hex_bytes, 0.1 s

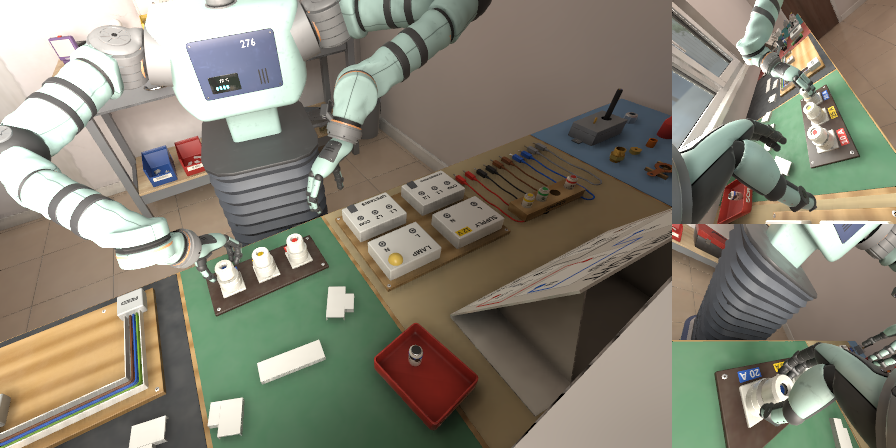R -276 519 441, 1 100 1, 52 -1 85, 42, tips 13 12 105, 18 67 105, 3 67 105. L -56 433 539, 0 100 0, 60 0 80, 70, tips 13 2 105, 18 -81 105, 3 -80 106. Base. Camera 584, -6 69 72, 100 9 0

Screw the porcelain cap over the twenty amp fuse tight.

7FC7F780380480054679B800800800800800800800800800800800800800800800222800800800800800800800800800800800800
